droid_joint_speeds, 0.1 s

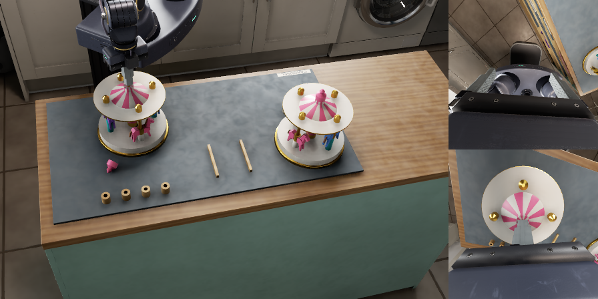R joints 80 -6 30 107 -11 63 166, 249 -483 217, 0 0 -100, 52 85 0, 0. L joints -54 9 -7 84 -13 102 46, 304 55 423, 0 0 -100, 0 -100 0, 110. Torso joints 584. Base. Camera 919 -1418 1276, -24 60 -76, 90 42 6

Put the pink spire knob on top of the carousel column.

[0.00, 0.00, 0.00, 0.00, 0.00, 0.00, 0.00, 0.65, 0.00, 0.00, 0.00, 0.00, 0.00, 0.00, 0.00, 0.00, 0.000, 0.000, 0.000, 0.00]
